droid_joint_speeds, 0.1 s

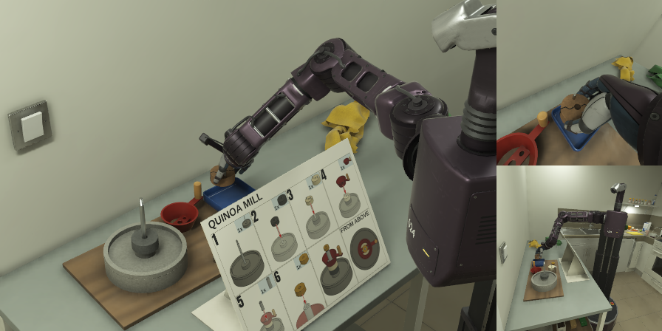R joints 76 84 -119 87 40 -64 165, 338 -612 115, 37 -23 -90, -54 -84 -1, 51, tips 13 9 104, 17 73 105, 3 73 105, -10 67 102, -23 68 91. Torso joints 828. Base. Camera 577 884 1175, -16 -81 -57, -98 19 1

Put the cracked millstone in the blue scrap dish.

[-0.26, -0.33, -0.01, -0.54, 0.49, -0.04, 0.35, 0.56, 0.000, 0.000, 0.000, 0.000, 0.000, 0.000, 0.000, 0.000, 0.000, 0.000, 0.000, 0.000, 0.000, 0.000, 0.000, 0.000, 0.000, 0.000, 0.00]
